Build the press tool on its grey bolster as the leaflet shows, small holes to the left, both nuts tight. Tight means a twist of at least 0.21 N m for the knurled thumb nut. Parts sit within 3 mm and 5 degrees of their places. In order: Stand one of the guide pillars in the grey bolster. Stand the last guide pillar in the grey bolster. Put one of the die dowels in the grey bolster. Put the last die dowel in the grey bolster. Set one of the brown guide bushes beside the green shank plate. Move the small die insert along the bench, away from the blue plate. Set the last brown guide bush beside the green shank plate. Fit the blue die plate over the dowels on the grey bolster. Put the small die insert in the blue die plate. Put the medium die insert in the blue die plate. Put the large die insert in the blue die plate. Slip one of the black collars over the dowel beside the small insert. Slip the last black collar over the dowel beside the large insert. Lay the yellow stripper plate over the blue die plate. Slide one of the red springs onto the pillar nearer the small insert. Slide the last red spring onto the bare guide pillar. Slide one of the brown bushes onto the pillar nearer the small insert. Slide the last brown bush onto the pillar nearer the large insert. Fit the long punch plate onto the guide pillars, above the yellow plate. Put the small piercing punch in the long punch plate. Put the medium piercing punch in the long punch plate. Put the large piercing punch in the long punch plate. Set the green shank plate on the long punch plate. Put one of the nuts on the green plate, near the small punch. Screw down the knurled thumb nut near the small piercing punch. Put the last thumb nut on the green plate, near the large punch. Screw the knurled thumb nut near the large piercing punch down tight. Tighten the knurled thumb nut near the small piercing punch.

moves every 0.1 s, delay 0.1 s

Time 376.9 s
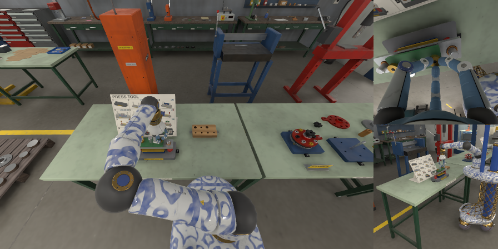C550 R458646347500600500568500426013t500485646i512507646m488507646e459574266 E500550

Rt500500501m489504505
Rt500500501
hold
R499501500m489505505
R499497500501497500500
R499497499501477500500
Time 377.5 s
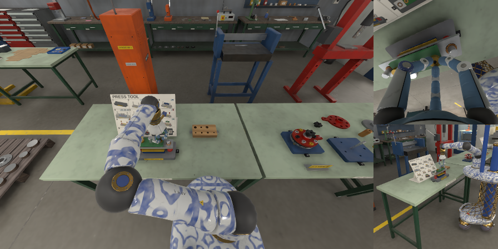C550 R459645347500600500564500423014t500485647i513508647m487507647e458575266 E500550

R499498499500454500500m493503502e507486500
R500498500500442500500m505498498
R500499500500440500500m508497497e510482502
R500499500500441500500m508497497
R500500500500441500500e511483504
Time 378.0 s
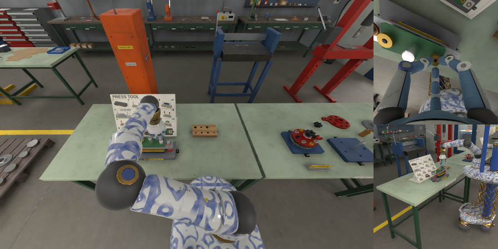C550 R458644347500600500600500500017t500485647i513508647m484509649e462568267 E500550

R501500500500441500500
R500500500500441500500e513483505
R500499500500441500500m501500499
R500499501500441500500e514484506
R500500500500440500500
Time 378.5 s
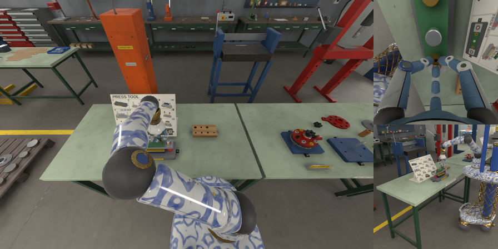C550 R458645347500600500556500583015t500485647i513508647m487508647e469559269 E500550

R500500500500440500500e515486508
R501500500500440500500
R501500500500440500500e515487509
R500499500500441500500
R500499500500441500500
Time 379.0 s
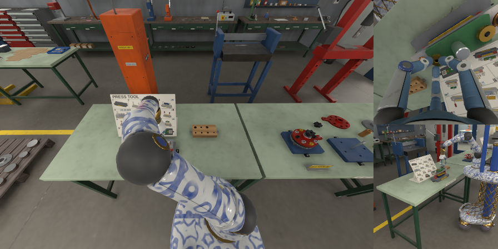C550 R458645347500600500443500582014t500485647i513508647m487508646e477551274 E500550

R500500500500441500500e514491510
R500500500500440499500
R500500500500440499500
R500500500500440500500e514493510
R501500500500441500500
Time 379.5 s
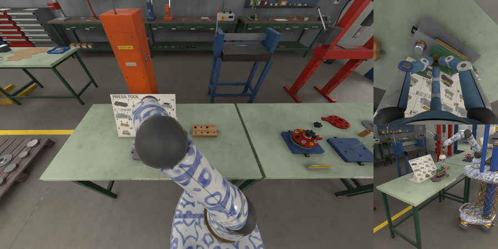C550 R458645347500600500401500487014t500485647i513508647m487508646e485545279 E500550

R500500500500445500500
R500503500500465500500
R501507500500491500500
R500506500500523500500e490505496
R500506501500547500500e484508492
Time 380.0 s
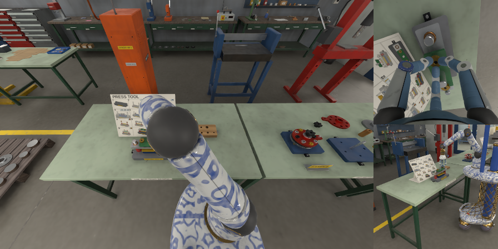C550 R458645347500600500427500432014t500485647i512507646m487508646e490543283 E500550

R500505501500559500500e483509490
R500505501500562500500m499499501e483510490
R500505501500563500500i500502501e483511490
R501505501500563499500e482512491
R501505501500563499500i500503501m498499501e481513491
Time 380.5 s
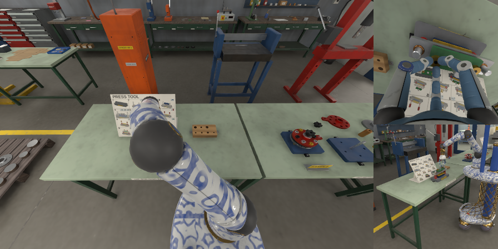C550 R458645347499600500406499533013t500485647i513506646m488508646e483547278 E500550

R501505501500562500500e481514491
R501505501500562500500e481515490
R501505500500562499500m497499502e481517491
R501505500499562499500i499503502m496499502e482518491
R501505500499563500500e482519492
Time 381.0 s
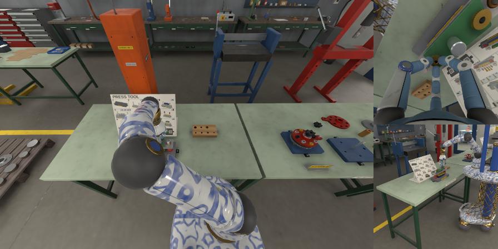C550 R458646347500600501488499599013t500485647i514507646m489507646e475553273 E500550

R501505500500563500500i499504502m495500502e482519492
R501505500500562499500e483519492
R501505499499562500500m495501502e484520494
R501505499499562500500e484521494
R501505499499562500500m495502502e485521495
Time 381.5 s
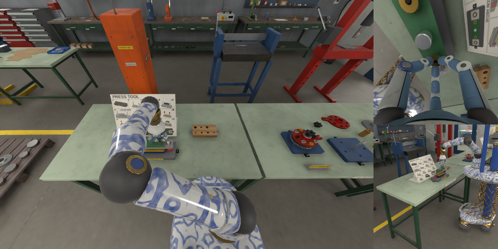C550 R458645347499600501584500555012t500485647i513506646m488506646e466562269 E500550

R501505499499562500500i500505502e486521496
R500505499499563500500m495503503e487521496
R500505499499562500500i501506502m495504503e489520497
R500505499500562500500m495505503e490519497
R500505499500558500500i502506502e491518497
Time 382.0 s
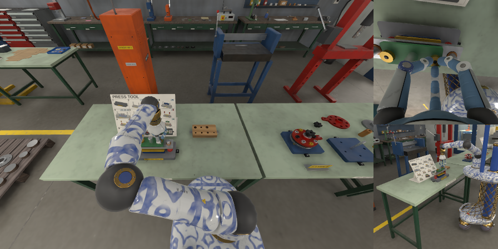C550 R458646347500600500591500459012t500485647i512506646m487505646e460572267 E500550

R500505499500538500500i502507502m495505503e493513498
Rm495506503
Ri503507502
R500505499500501500500
R500504499i504507502m495506503
R500501499
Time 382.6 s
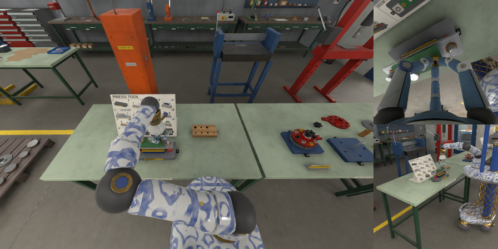C550 R458646347500600500556500417013t500485647i512507646m487506646e458576266 E500550

R500498499500497500500m495507503
R499496499500476500500i501499500
R499497499500453500500i499495499m497505502e507486501
R500498500500442500500m502498499
R500499500500440500500m504496498e510483502
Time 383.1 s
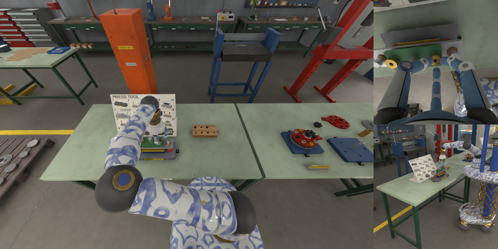C550 R458645347500600500586500450020t500485647i515510647m483512649e460573266 E500550

R500499500500439500500m504495498
R501500501500439500500e511483504
R501500501500440500500i499499500
R500500500500440500500e513483504
R500500499500440500500
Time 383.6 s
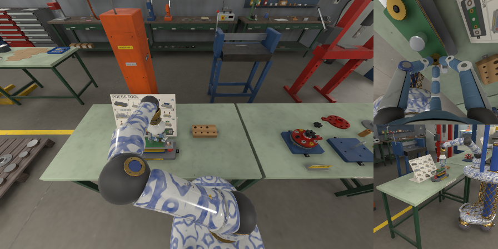C550 R458645347500600500584500555015t500485647i513508647m487507647e466563268 E500550

R500500500500439500500e514483506
R500499500500439500500
R500499500500439500500e515485508
R501500500500439500500
R501500501500440500500e515487509
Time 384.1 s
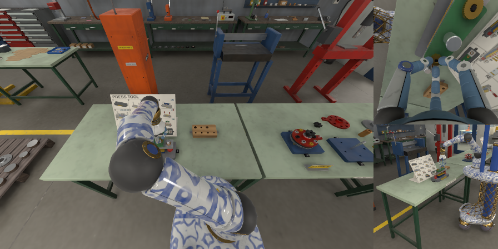C550 R458645347500600500487500599014t500485647i513507647m487507647e473554272 E500550

R500500500500439500500
R500500500500440500500
R500500500500440500500e515490510
R500500500500439500500
R500500500500439499500
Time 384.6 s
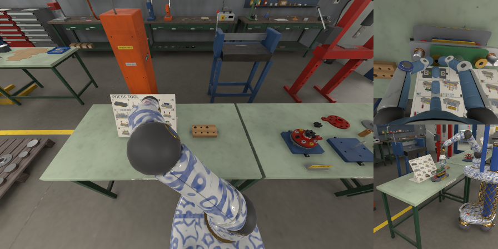C550 R458645347500600500406500533014t500485647i513507647m487507647e482547277 E500550

R501499500500440499500e513493509
R500500500500440500500
R500501500500444500500
R501504500500464500500e505499506
R500506500500490500500
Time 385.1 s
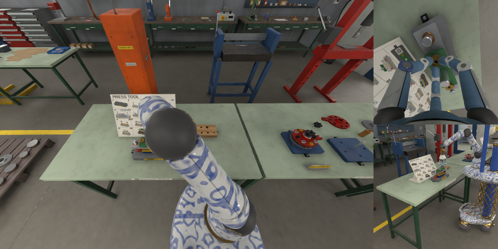C550 R458645347500600500424500435014t500485647i513507647m487507647e489544282 E500550

R500506499500522500500
R500506500500548500500
R500506500500560500500m500501501e483509491
R500505500500562500500i500502501e481511490
R500505501499562500500i500503501e481512490
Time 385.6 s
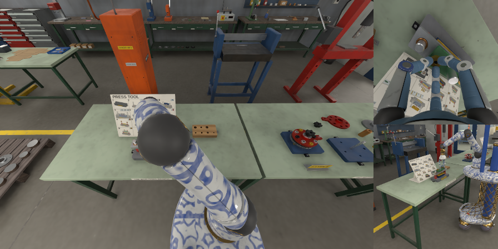C550 R458646347499600501400499490013t500485647i513506646m488507646e486545280 E500550

R501505501499562500500m499501501e481513491
R500505501500563499500i500504501
R500505500500563499500
R500505500500562500500m498501501e482515491
R501505501500563500500i499504502m497501502e480517490
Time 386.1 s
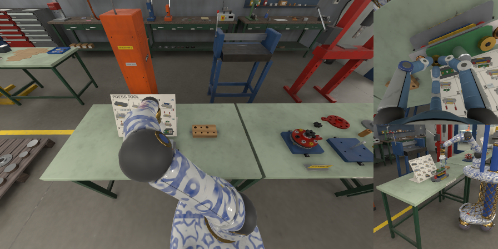C550 R458646347499600500447499585013t500485647i514506646m488508646e478550275 E500550

R501505501500562500500i499505502e481518491
R501505501499563500500m496501502e482519492
R501505500499563500500e482520493
R501505500499562499500i499506502e483520493
R501505500499562499500m496502502e484520494
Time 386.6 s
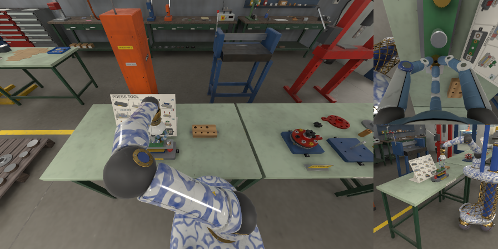C550 R458646347499600500543500590013t500485647i513506646m488506646e469558270 E500550

R501505500500562500500e484521494
R501505500500562500500i499507502m496503502e485521494
R501505499499563500500e486521496
R501505499499563500500i500508502m496504503e488521497
R501505499499562500500m496505503e489520497
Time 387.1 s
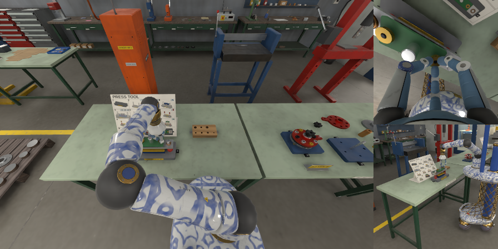C550 R458646347500600500600500490012t500485647i512506646m487506646e462568267 E500550

R500505499500562500500i501508502e489520497
R500505499500558500500i501508502m496506503e490519498
R500505499500538500500i502508502
Ri503507502m495506503
hold
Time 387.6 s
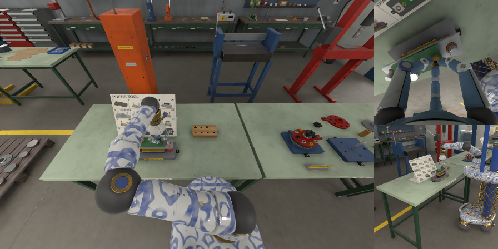C550 R458646347500600500556500417012t500485647i511508646m488506646e458576266 E500550

R500505499500501500500i504506503m495506503
R500504499
R500501499i505506503
R500498499500497500500i505505503m494507503
R500497499500478500500i506505503
R500497500500458500500i501498500m497503502e506487501
R500498500500447500500i498495498m503497499
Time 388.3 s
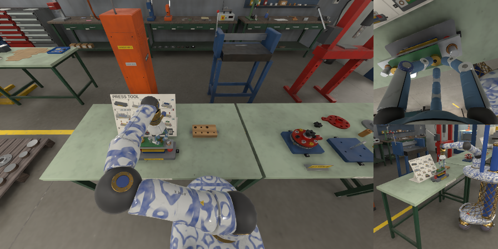C550 R458645347500600500566500425021t500485647i515513649m483512649e459574266 E500550

R500499500500445500500m504495498e509485502
R500499500500445500500
R500500500500444500500i499498499e510484503
R500500500500444500500m501499499
R500500500500444500500e511484504
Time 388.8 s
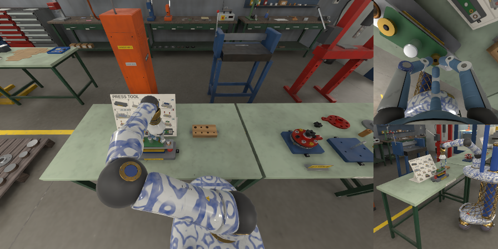C550 R458645347500600500597500524015t500485647i513508647m486508647e464566267 E500550

R501500500500444500500
R501500500500444500500e512485505
R500499500500445500500
R500500500500445500500
R500500501500445500500e514486507
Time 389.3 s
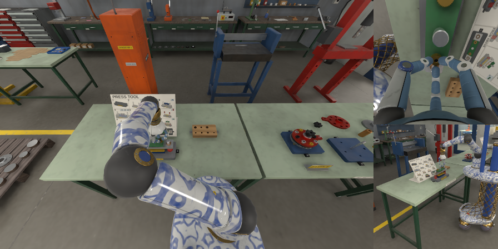C550 R458645347500600500530500595014t500485647i513507647m487508646e470558270 E500550

R500500500500444500500
R500499500500445500500e514488507
R501499500500445500500
R501500500500445500500
R500500500500444500500e514490509
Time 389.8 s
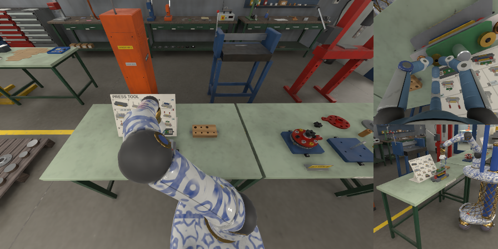C550 R458645347500600500443500582014t500485647i513507647m487508646e478550274 E500550

R500500500500444500500
R499500500500444500500
R500500500500445500500e512493508
R500500500500444500500
R500500500500445499500
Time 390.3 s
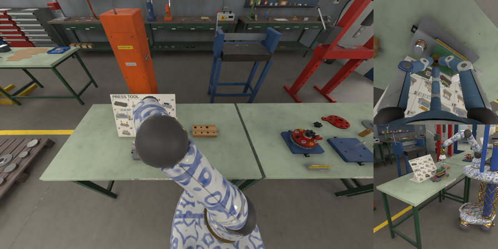C550 R458645347500600500401500484014t500485647i513507646m487508646e485546279 E500550

R501500500500449500500
R501503500500467500500e505499505
R500506500500487500500
R499506500
Ri500501501
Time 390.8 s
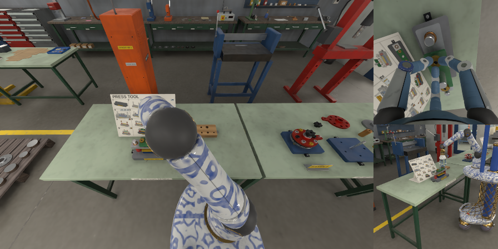C550 R458646347500600500428500430014t500485647i513506646m487506646e489544283 E500550

Rm500502501
hold
R500505500500505500500
R500505500500526500500i500502502m500502502
R500505500500548499500m500503502e486506492
R500505500500559499500e482509490
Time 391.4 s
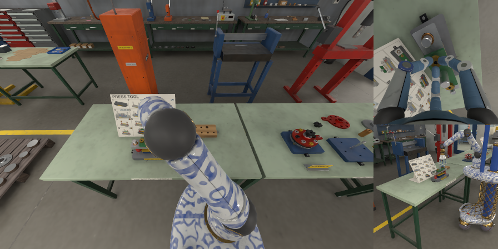C550 R458646347499600500414499449014t500485647i513506646m487507646e489544282 E500550

R500506500500562500500i499503502e482510490
R500506501500563500500e483511490
R500506501500563499500i499504501e482512491
R500506501500562499500m499501501e481513490
R500506501500562500500e481515490
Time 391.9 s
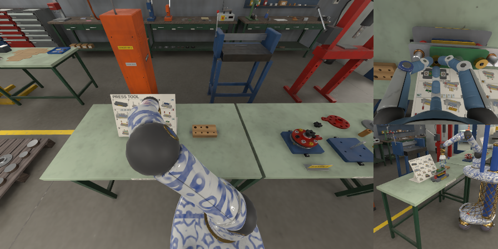C550 R458646347500600500416500554014t500485647i513506647m488508647e481548277 E500550

R500506501500563500500m498501501e481516491
R501506501500562499500e481517491
R501506501500562499500i498504501e481518492
R501505501500563500500m497502502e481519492
R502505501499563500500i498505501e482520493
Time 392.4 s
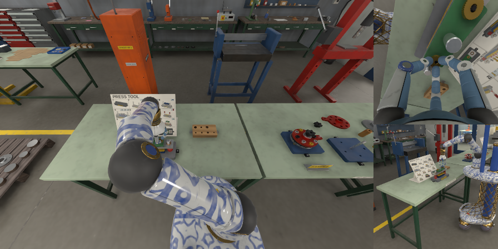C550 R458646347499600501511499599013t500485647i514507646m488507646e473555272 E500550

R502505501499562500500e483520494
R501505500499562499500m496503502e484520494
R501505500499562499500i498506501e484521494
R501505500500562500500m495504502e485521495
R501505500500562500500e487520495
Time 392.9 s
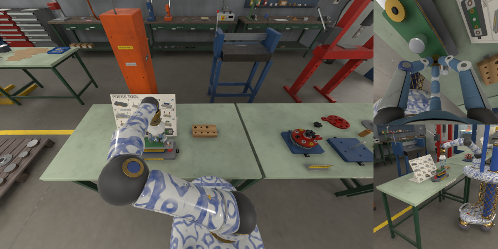C550 R458646347500600500590500544013t500485647i513507646m488506646e465564268 E500550

R501505499499563500500e488520496
R501505499499562500500i499506502m495505503e488521497
R501505499500562500500e489520497
R501505499500559500500i500507502m496506503e491518497
R500505499500538500500m496506503e494512499
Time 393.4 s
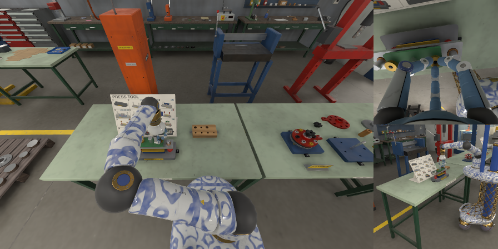C550 R458646347500600501573500431012t500485647i511506646m487506646e459574266 E500550

Re497507499
Ri501507502m496506503
R500505498499501500500i502507502m496506503
Rm496507503
Ri502508503
